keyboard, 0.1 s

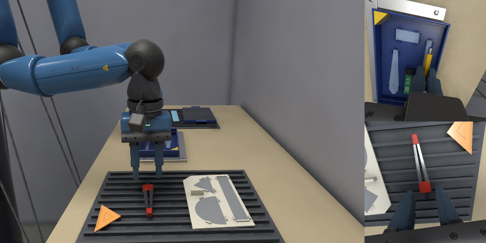R -69 265 530, 0 100 0, -99 0 -15, 36. L -102 266 790, 0 100 0, -100 0 -4, 7. Base. Camera 317, 0 29 96, 100 -1 0

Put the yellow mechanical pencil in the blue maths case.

R> f5 L> f7 x7
